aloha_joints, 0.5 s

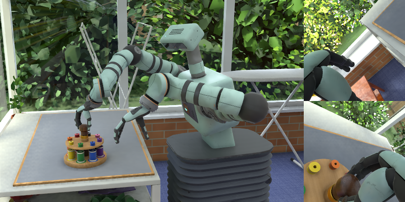R joints 139 14 -118 65 138 -99 151, 593 34 153, 1 0 -100, 62 -79 1, 32, tips 11 15 104, 20 60 105, 5 60 105. L joints -25 103 59 124 110 -82 66, 452 360 212, 0 0 -100, -100 0 0, 81, tips 13 10 103, 18 -89 104, 3 -90 105. Torso joints 140. Base. Camera 650 1472 634, -22 -94 -25, -97 23 0
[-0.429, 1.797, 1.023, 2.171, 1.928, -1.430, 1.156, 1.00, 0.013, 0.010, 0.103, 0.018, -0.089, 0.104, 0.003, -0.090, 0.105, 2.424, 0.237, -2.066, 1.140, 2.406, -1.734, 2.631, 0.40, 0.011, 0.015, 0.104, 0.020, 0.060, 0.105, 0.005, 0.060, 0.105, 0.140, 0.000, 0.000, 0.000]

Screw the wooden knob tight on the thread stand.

[-0.429, 1.795, 1.023, 2.172, 1.928, -1.429, 1.155, 1.00, 0.013, 0.010, 0.103, 0.018, -0.089, 0.104, 0.003, -0.090, 0.105, 2.419, 0.209, -2.076, 1.088, 2.467, -1.783, 2.661, 0.22, 0.014, 0.029, 0.101, 0.019, 0.055, 0.104, 0.005, 0.056, 0.103, 0.141, 0.000, 0.000, 0.001]
